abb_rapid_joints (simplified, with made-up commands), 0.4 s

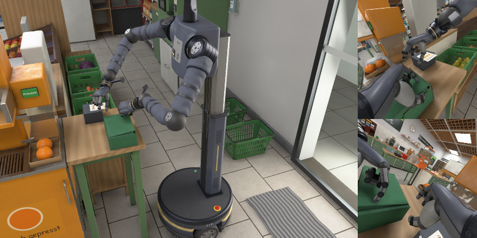R joints 62 53 -102 92 5 12 70, 527 -137 111, 14 44 -89, 60 68 43, 33, tips 15 13 124, 16 79 125, 6 44 74, -10 40 66, -21 40 59. L joints 39 29 -86 110 1 -43 83, 409 -75 96, 1 -47 -88, -90 39 -21, 23, tips 15 -22 124, 16 -75 125, 6 -44 66, -9 -41 60, -21 -41 53. Torso joints 871. Base. Camera 620 1450 1017, -28 -80 -54, -94 33 -1
T_ROB_R: MoveAbsJ [62.4,53.0,-101.8,91.6,4.9,11.8,69.9], v10, fine, tool0;
T_ROB_R: g_MoveTo 32.9;
T_ROB_R: Set_thumb [15.1,13.3,124.1];
T_ROB_R: Set_index [15.6,78.9,125.0];
T_ROB_R: Set_middle [5.8,43.6,74.2];
T_ROB_R: Set_ring [-9.9,40.2,65.8];
T_ROB_R: Set_little [-21.1,39.5,59.4];
T_ROB_L: MoveAbsJ [39.3,29.4,-86.0,109.9,0.7,-43.1,83.5], v10, fine, tool0;
T_ROB_L: g_MoveTo 22.9;
T_ROB_L: Set_thumb [15.2,-21.5,123.8];
T_ROB_L: Set_index [15.6,-74.8,125.0];
T_ROB_L: Set_middle [6.2,-44.0,66.2];
T_ROB_L: Set_ring [-9.4,-40.6,59.5];
T_ROB_L: Set_little [-21.1,-40.6,53.5];
Set_torso [870.9];
Set_base [0.0,0.0,0.0];

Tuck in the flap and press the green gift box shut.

T_ROB_R: MoveAbsJ [27.3,57.4,-62.5,99.2,17.0,8.1,39.6], v400, fine, tool0;
T_ROB_R: g_MoveTo 33.4;
T_ROB_R: Set_thumb [15.1,13.4,124.1];
T_ROB_R: Set_index [15.4,79.2,125.0];
T_ROB_R: Set_middle [6.6,43.6,73.4];
T_ROB_R: Set_ring [-10.0,40.2,65.6];
T_ROB_R: Set_little [-20.8,39.6,59.5];
T_ROB_L: MoveAbsJ [35.3,25.8,-83.9,108.6,-1.4,-51.8,87.4], v50, fine, tool0;
T_ROB_L: g_MoveTo 35.7;
T_ROB_L: Set_thumb [15.4,-12.2,124.0];
T_ROB_L: Set_index [15.3,-83.4,125.1];
T_ROB_L: Set_middle [6.2,-43.9,72.2];
T_ROB_L: Set_ring [-10.0,-40.3,62.7];
T_ROB_L: Set_little [-21.1,-39.7,56.3];
